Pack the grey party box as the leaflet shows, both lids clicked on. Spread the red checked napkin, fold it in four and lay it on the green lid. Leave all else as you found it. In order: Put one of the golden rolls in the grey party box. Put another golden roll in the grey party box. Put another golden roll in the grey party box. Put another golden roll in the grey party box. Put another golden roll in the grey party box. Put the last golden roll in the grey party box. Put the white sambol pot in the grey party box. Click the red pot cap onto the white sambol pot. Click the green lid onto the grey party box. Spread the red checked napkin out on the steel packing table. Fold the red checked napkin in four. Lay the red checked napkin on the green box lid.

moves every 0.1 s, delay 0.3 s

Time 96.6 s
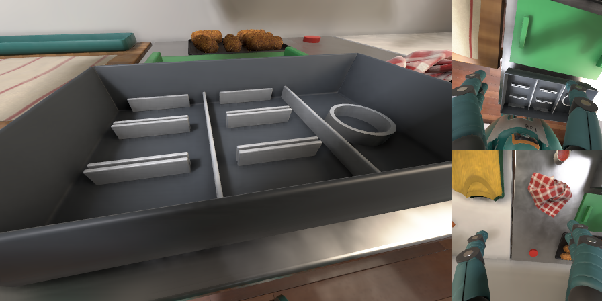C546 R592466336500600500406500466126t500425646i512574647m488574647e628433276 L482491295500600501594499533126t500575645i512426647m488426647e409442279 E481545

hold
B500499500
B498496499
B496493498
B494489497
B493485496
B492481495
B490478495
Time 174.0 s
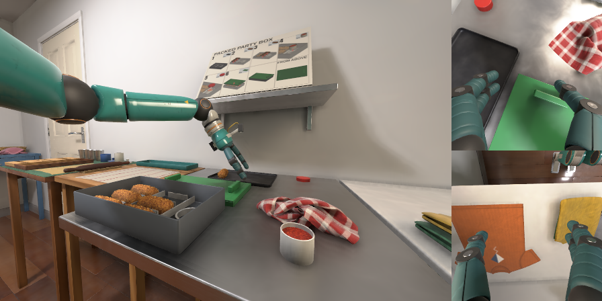C503 R638481245497600503407497536126t500425646i512574647m488574647e625449175 L512524370556583496488504401092t500555645i512446647m488446647e420480327 E524504

R480502517514489509500e500507493
R477500519515489510500e501509494
R474498521517489512500e500508492
R472495522520489513500e500508492
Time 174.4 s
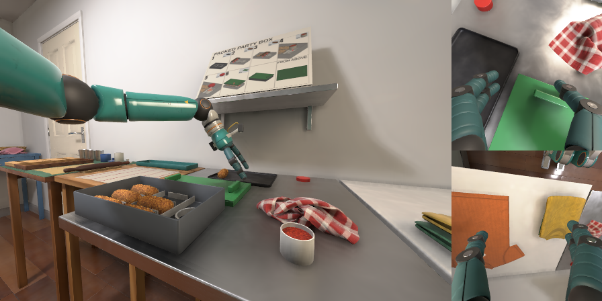C503 R632483251487598515404483523126t500425646i512574647m488574647e624449173 L512524370556583496488504401092t500555645i512446647m488446647e420480327 E524504

R471491523522490513500e500511491
R470486524524491514500e500512491
R471482524526493516500e500514491
R473477524527495516500e501516493
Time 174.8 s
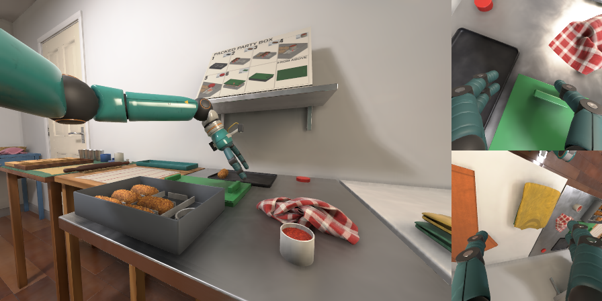C503 R620482260467588534407464501126t500425646i512574647m488574647e624453170 L512524370556583496488504401092t500555645i512446647m488446647e420480327 E524504

R477473524528497517500e501518493
R481469524529500518500e501519493
R488468523528504519500e501520494
R496467522527508520500e502524497
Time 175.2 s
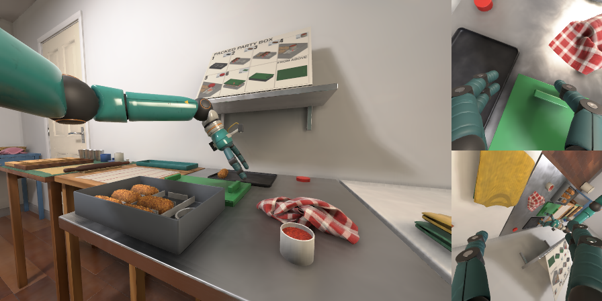C503 R607473271445560558418449475126t500425646i512574647m488574647e625459167 L512524370556583496488504401092t500555645i512446647m488446647e420480327 E524504

R504471521524511521500e502526498
R511476521521514522500e503527502 L500500501
R517485522516516522500e503527505
R521495524510518522500e503528509
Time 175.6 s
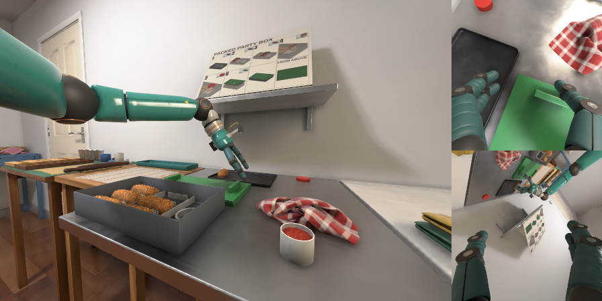C503 R601459282438516577431443455126t500425646i512574647m488574647e625467165 L512524370556583496488504401092t500555645i512446647m488446647e420480327 E524504

R522508526503518522500e503530510
R518520528497517520500e503528514
R511536530491515519500e504526518
R502547531485513516500e504524521
